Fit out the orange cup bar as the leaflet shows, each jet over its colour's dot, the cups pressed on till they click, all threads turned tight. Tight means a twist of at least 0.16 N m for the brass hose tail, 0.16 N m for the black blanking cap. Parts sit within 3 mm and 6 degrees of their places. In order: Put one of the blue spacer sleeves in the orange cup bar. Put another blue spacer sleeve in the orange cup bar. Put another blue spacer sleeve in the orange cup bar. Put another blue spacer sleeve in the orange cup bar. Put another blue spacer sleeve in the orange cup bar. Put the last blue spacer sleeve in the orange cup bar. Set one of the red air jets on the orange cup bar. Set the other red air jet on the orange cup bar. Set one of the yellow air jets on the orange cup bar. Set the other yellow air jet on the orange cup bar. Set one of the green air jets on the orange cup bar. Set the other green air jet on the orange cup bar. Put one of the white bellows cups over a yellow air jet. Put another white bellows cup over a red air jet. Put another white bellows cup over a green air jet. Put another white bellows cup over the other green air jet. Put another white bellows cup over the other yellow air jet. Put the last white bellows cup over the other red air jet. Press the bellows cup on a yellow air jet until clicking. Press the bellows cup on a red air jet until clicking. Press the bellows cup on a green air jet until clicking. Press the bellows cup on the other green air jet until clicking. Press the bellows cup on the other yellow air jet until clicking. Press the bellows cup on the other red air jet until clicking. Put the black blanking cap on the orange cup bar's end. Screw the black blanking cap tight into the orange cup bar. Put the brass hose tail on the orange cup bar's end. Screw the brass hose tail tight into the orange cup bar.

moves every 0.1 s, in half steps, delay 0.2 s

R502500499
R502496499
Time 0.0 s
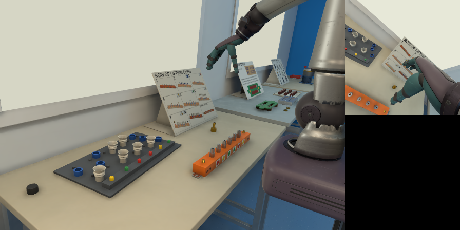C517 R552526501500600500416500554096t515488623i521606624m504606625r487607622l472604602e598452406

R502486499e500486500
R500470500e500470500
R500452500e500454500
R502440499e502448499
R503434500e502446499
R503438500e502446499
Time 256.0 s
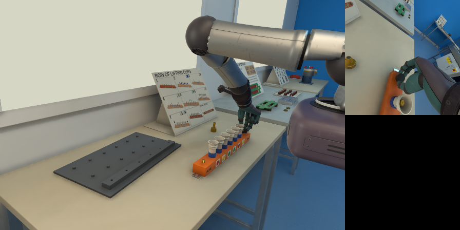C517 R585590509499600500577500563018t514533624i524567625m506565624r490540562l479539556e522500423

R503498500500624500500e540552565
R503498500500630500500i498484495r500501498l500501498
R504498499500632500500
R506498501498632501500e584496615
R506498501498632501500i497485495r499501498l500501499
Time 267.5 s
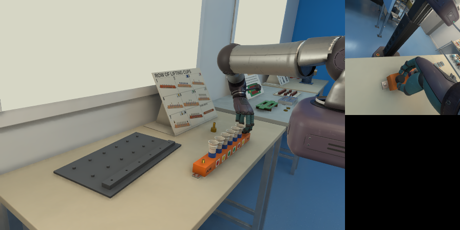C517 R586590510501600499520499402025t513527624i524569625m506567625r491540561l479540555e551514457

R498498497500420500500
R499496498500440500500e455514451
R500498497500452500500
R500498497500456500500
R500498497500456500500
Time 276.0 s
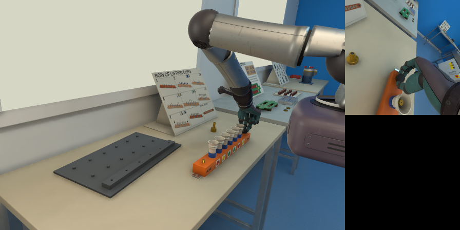C517 R585591509501600500569499573020t516531624i524566625m506566625r491540563l479539557e524493426

R500498500498550501500r499500497l500500498
R500498500499580498500r499500497l500500498e480636463
R500498500499602498500
R502498499500618497500t502519493m499489496r500501497l500501498e522598526
R502498499502626499500t502522492i498490497m499488495l500501498
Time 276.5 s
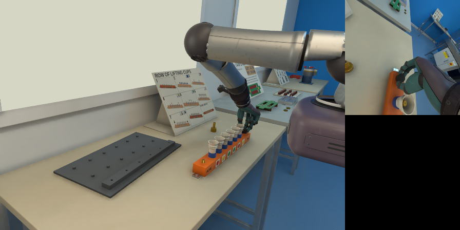C517 R585591509499600499584501555020t515531624i524566625m506566625r490540559l479540554e522504422

R504498499502630499500t503524490i498489496m499487494
R504498499500632500500t503525490i498488496m500486494r500501499l500501499e571508607
R504498499498632501500r500502499
R504498499498632501500
R505498496498632501500e597484603
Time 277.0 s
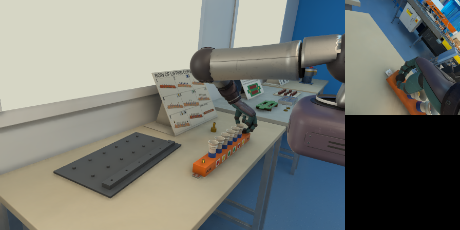C517 R585591510500600501595500470019t516532624i523565625m506566625r490541557l478541552e529517434

R505498496498628501500t502520493i499492498m499490497
R504496495498610501500t501507498i500497499m500497499
R504496495500584503500t500499500i500502500m500501500
R502498496500534503500t501498500i500504500m500504500
R500498497501482502500t501497500i500506501m500505500e487506489
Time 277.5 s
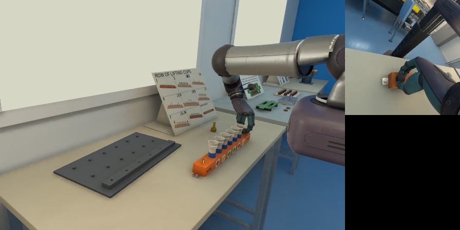C517 R586591510501600500534499406020t515530624i524565625m506565625r490543556l478541551e548514455

R498500497501432502500i500502500
R498500497501398502500i500499500m500501500
R498498497500378500500e410522417
R498498497500370500500
R498496497500368500500t500498500i500501500r500498503l500499501e406520385
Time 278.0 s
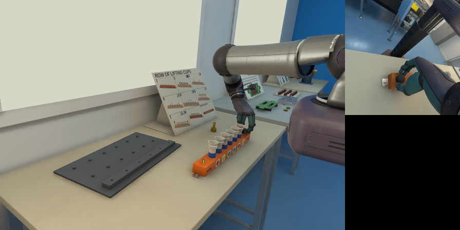C517 R586591510500600500546500411028t515526624i524569625m506570625r490543556l478541551e545515452

R498496494500368500500r500497504l501498505
R499496496502368499500t500498500i500502500r500500505l500499504
R502496496502370499500r500499503l500499503e439486399
R502498496502376499500t500499500r500500502l500500502
R505498496503382498500t500501500m500499500r500499505l501499504
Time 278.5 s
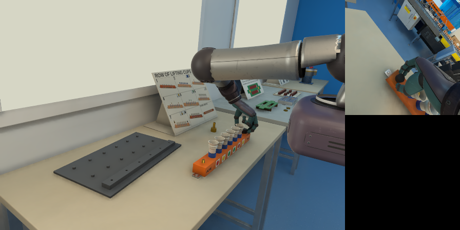C517 R585591509499600500599501485030t515524624i524569625m506570625r490541560l478540555e527517431

R505498496503396498500t500505500i500497500m500495500
R505498496503412498500e511372522
R505498496502452499500t500504500m500495500
R502498499502500499500t500504500i500502500m500501500
R499498498500548500500t500504500e486584473
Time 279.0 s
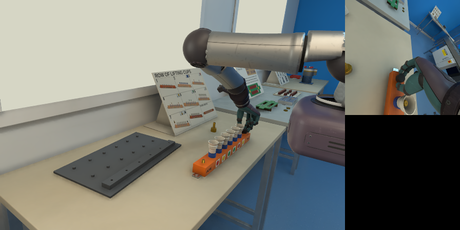C517 R585591509499600500579501562025t515528624i524568625m506567625r490540566l479539559e522502423

R497498500502584499500t499500500i500500501m500499500
R500498500500608497500t501508497i499495499m500492497r500500499l500500499e509610506
R503498500500622497500t502518494i499489498m499486495r500500497l500500497
R504498499499630498500t503526490i498487496m499483494l501500497e548546576
R504498499499632498500r500500497
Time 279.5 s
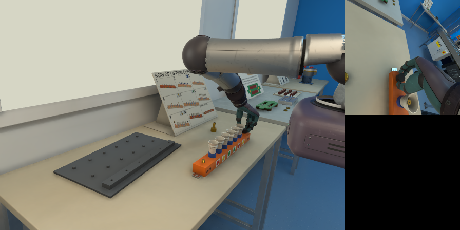C517 R585591509499600500593501536022t515531624i524568625m507568626r490540566l479539559e522512422

R504498499499632498500i498488496r500500497l501501497
R504498499500632500500e586494611
R504498499500632500500t502526490i499488497r500500497
R506498498498632501500r500500497l500500498
R506496498498622501500t501515495i499494498m500493497r500500499l500500499e594480585
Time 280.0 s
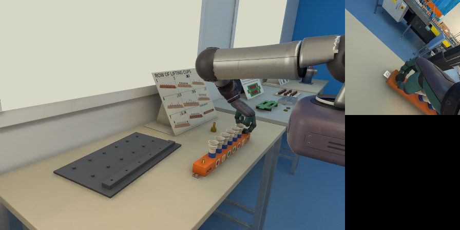C517 R585591510501600501584500446019t515532624i523566625m506564625r490540561l479540555e534517441

R505496496500602503500t500502500i499500500m500499500r500500501l500500501
R505498496500564503500t501499500i500503500m500502500
R502498496500514503500t501497500i500505500m500504500
R500500497501462502500i500505500m500504499
R498500497501416502500i500501500m500503500e438518449
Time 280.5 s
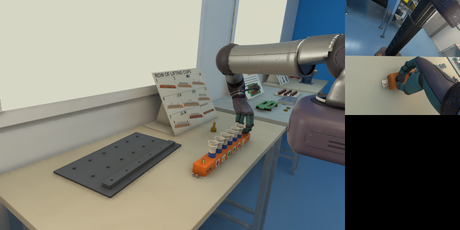C517 R586591510501600500520500402023t514528625i523566625m506565626r491540560l479540554e551513457

R496500498501388502500t501499499i500498500
R498498497500374500500
R498496497500370500500e405518393
R499496496500368500500
R501496494502368499500t500499501m500501500r500500501e419510386
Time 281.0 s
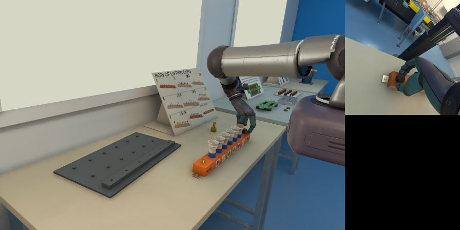C517 R585591510499600500567501426028t516526624i523568625m506569626r491540560l479540555e540516447

R501496494502368499500t499498501i500501500r500500502l500500502
R502498496502370499500r500500503e443480405
R502496496502376496500
R503498498503386498500t500505500i501497501m500494500r499500504l500499504e478412469
R503496498503402498500l500499503
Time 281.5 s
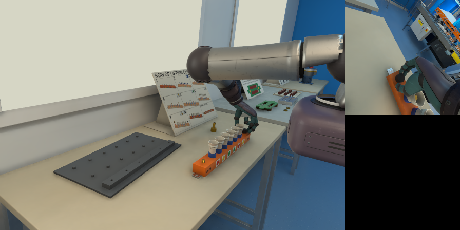C517 R585591509498600499599502510031t515524624i523569625m506570626r491540562l479540556e524516426

R505498496502422499500t500505500i500501500m500494500
R503498498503450498500t500504500m500500499
Rt500504500
Rt500499500i500499500m500498499
R502498499500498500500t500509497i500494499m500492498r500501499l501500499
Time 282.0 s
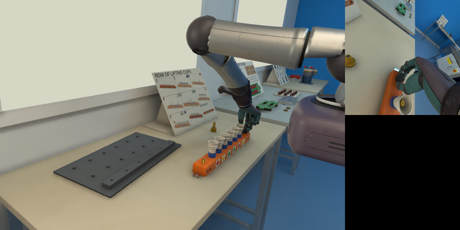C517 R586591509500600499572501570023t515529624i523569625m506566626r490540566l478539559e524495426

Rt501517494i499490498m500488496r500500497l501500497
Rt501512496i499494498m500491497
Rt501513496i499494499m500490497r500500497
R502498499500512500500t501518494i499493498m500489496r500500497l501501497
R499498498500532500500
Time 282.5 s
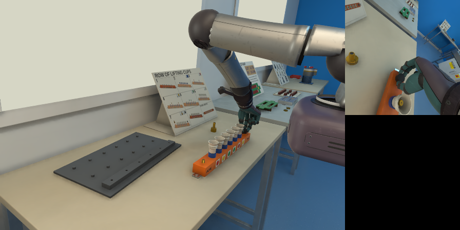C517 R586591509500600500569500572020t515531624i523567625m506565625r490540564l479539557e524493427

R499498498500558500500r500500497e476614460
R499498498500586500500r500501497l500500498
R500498500500608500500t503521492i499491497m499487494l500500498e509612506
R500498500500622500500t504524491i498489497m499485494r500501497
R503498500499628498500i498488497l500501498e547548575
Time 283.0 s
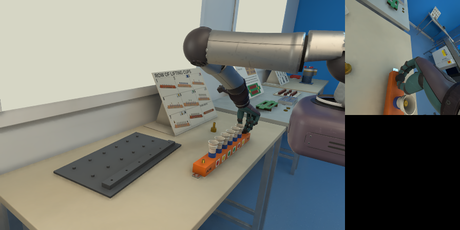C517 R585591509499600500586501551019t515532624i524567625m506565626r490540560l479540554e521507422

R503498500499630498500t504524491m500485494r500501498
R503498500499632498500r500501499e576508611
R504498499500632500500
R506498501500632500500t502525490r499502499l500501500
R506498501501632502500e599482601
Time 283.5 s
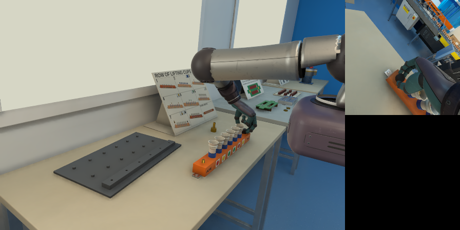C517 R585591509500600500594500465018t516532624i524566625m505564625r490541557l478541551e530517435

R506496498498624501500t501516495i499493498m500492497r500501500
R506496498500604503500t501503500i500499500m500498500r501499500l500499500
R505496496500568503500t501498500i500502500m500502500
R503498498501518502500t501497500i500505500m500504500r500499500
R502498496501466502500t502497499i500506500m500505499e476510480
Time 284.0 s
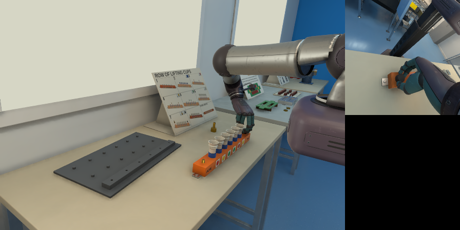C517 R585591510501600500530500405020t515530624i524566625m505564625r490543556l478542551e549514455

R500500497501420502500i500502500
R498500497500390500500i500499500m500502500
R496498498500376500500e409522413
R498498497500370500500t499498500m500501500r500500503l501499502
R499496496500368500500l501498503e409518386
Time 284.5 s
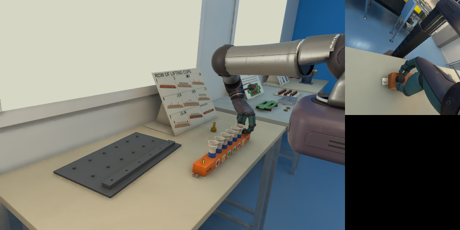C517 R586591510500600500551500414029t516526624i524570625m505569625r490542556l478541551e544515451

R501496494500368497500i500501500m501501500r500499503l501499505
R502496496500368497500t499498500r500499506
R502496496502370499500r500499505l500500502e443480405
R502498496502378499500r500500504l500500502
R505498496502386499500t500503500i500496500m500496500r500500503l500500503e476416468
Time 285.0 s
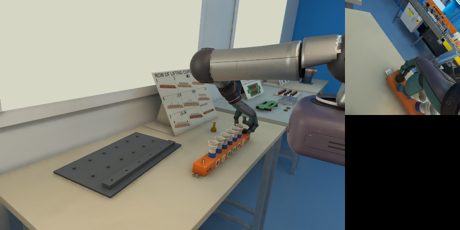C517 R585591509499600500600501490031t516524624i524570625m506570625r490541561l479539556e526517430

R505498496503402498500m500495500
R506498498503420498500
R503498498503466498500t500503501i500501500m500501500
R502498499502514499500m500501500
R499498498500562500500t500503500e485604469
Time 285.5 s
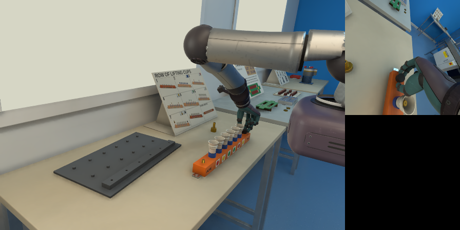C517 R585591509499600499577501564026t515526624i524568625m506567625r490540566l478539559e522500424

R500498500500594500500t500505500
R502498499499614498500
R503498500500624497500t499504500e537566557
R506498501500630497500t500501499
R506498501499630498500t501511497i499494499m500494498r500500498l501500499e567518602
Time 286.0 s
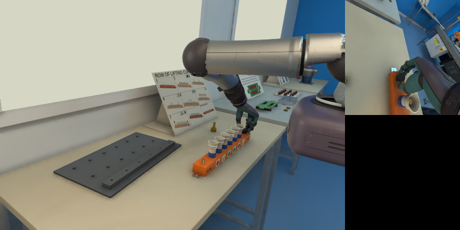C517 R585591509499600500595501530023t515531624i524569625m506569626r490540566l478539559e522513423

R506498501500632500500t503521492i498489497m500489496r500500497l501500497
R506498501500632500500t504528489i498487496m499487495
R506496501500632500500m499489496r500500497l501500497e597484610
R507496500500632503500t505525490i499490497m500491496
R506496498498618501500t502512497i499496499m500496499r500500499l500500499
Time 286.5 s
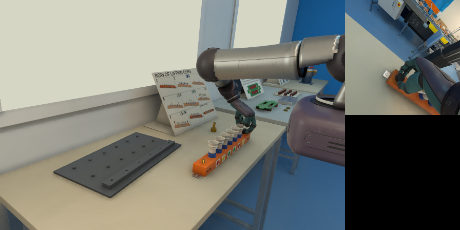C517 R585591510501600501581500441018t513532624i524566625m506565624r490540564l479539557e535517442

R500498497500478500500t501500500i500501500m500501500r500500502l500500501e484504485
Rt501498500i500504500m500503500r500500502
Rt502497500i500505501m501504500
Ri500504500
Ri500499500
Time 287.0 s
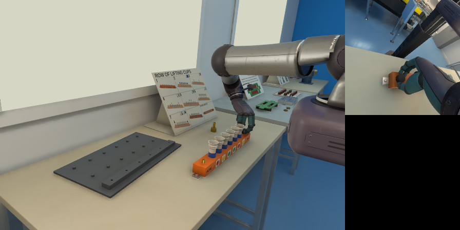C517 R585591510501600500552500415022t512530624i524568625m506566625r491540563l479539556e543515451

R503500500
Ri500497500
R504498499500494500500
R504498499500478500500
R504498499500456500500l500500501
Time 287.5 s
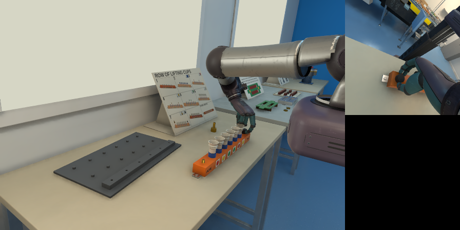C517 R585591510501600500562499421026t513528624i524568625m507569625r491540564l479539557e541516448

R502498499500428500500
R500498497500408500500t502505500i500497500m500496500r499500502l500500503e435510421
R499498496500408500500
R501498494500424500500t502500500i500497501m500496501
R502498496500454500500t500502499i500501500m499500500
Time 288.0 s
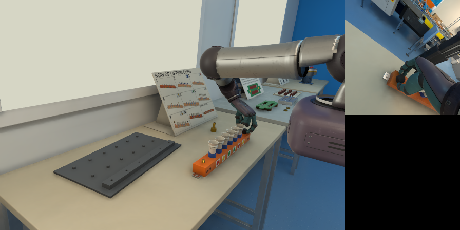C517 R586591510500600500585500447024t513528624i524567625m507568625r490540564l479539558e534516441

Rt500513496i499496499m499496498r500500499l500500499
Rt501524492i499491497m499491496r500500497l500500497
Rt501521493i499492498m500492497l501500497
R504498499502502499500t501521493i499491497m500492497r500500497
Rt502523492i498489497m500491497r500500497l501501498
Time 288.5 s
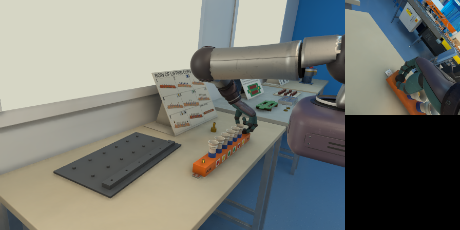C517 R585591510500600500598500479020t515530624i524566625m506565625r490540565l479539558e528516432

Rt502526490i498488496m500490496l501500498
Rt503527489m500489495r500500497l500500498
Rr500501497l500500498
Rt503527490l500500498
R504498499500510500500
R504498499500526500500m500490496r500501498l500501498
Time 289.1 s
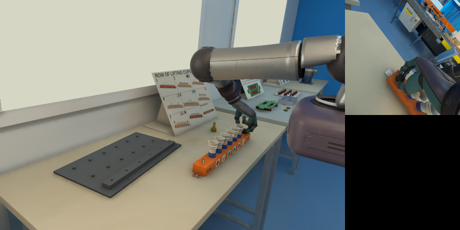C517 R585591510500600500598500479019t515531624i523565625m506564624r490540560l479540554e528517432

R504498499500540500500e525506534
R504498499500546500500
R504498499500546500500r500501499l500501499
R504498499500542500500
R504498499500538500500
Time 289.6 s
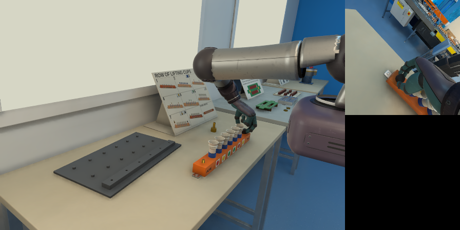C517 R585591510501600501592500462019t514531624i523565625m507564624r490541557l478541551e531517436

R504496499500532500500
R503496498500524500500
hold
hold
hold
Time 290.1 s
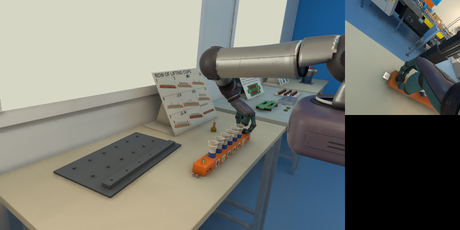C517 R585591510501600500580500440019t514531624i523565625m507565625r490542556l478542551e536516443

R503498498500504500500
R503498498500514500500
R503498498500522500500
R503498498500520500500
hold
